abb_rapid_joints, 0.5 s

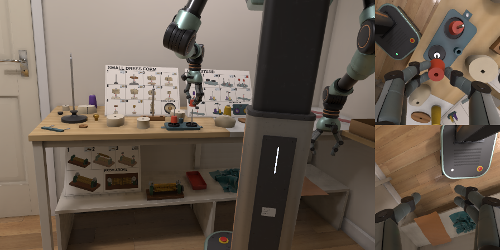R joints -43 2 98 2 -54 -90, 111 -246 767, 0 0 -100, 0 100 0, 59, tips 0 -39 145, 12 38 146, -12 38 146. L joints -22 22 110 20 -87 -123, 301 326 899, 0 0 -100, 64 77 0, 22, tips 0 19 145, 12 -19 146, -12 -19 146. Torso joints 914. Base. Camera -1035 200 1151, 96 10 -27, 12 -99 6
T_ROB_R: MoveAbsJ [-43.2,1.6,97.5,1.5,-54.4,-89.8], vmax, fine, tool0;
T_ROB_R: g_MoveTo 59.4;
T_ROB_R: Set_thumb [0.0,-38.9,145.4];
T_ROB_R: Set_index [11.5,37.6,146.4];
T_ROB_R: Set_middle [-11.5,37.6,146.4];
T_ROB_L: MoveAbsJ [-21.7,21.8,110.4,20.2,-87.2,-122.6], vmax, fine, tool0;
T_ROB_L: g_MoveTo 21.7;
T_ROB_L: Set_thumb [0.0,19.4,145.2];
T_ROB_L: Set_index [11.5,-19.4,146.4];
T_ROB_L: Set_middle [-11.5,-19.3,146.4];
Set_torso [914.1];
Set_base [0.0,0.0,0.0];

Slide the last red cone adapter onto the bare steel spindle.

T_ROB_R: g_MoveTo 59.8;
T_ROB_R: Set_thumb [0.0,-39.2,145.5];
T_ROB_R: Set_index [11.5,37.9,146.4];
T_ROB_R: Set_middle [-11.5,37.9,146.4];
T_ROB_L: MoveAbsJ [-21.5,20.6,108.0,19.2,-85.4,-123.8], vmax, fine, tool0;
T_ROB_L: g_MoveTo 7.2;
T_ROB_L: Set_thumb [0.0,9.7,141.9];
T_ROB_L: Set_index [11.5,-11.3,144.1];
T_ROB_L: Set_middle [-11.5,-11.9,144.1];
Set_base [0.0,0.1,0.0];
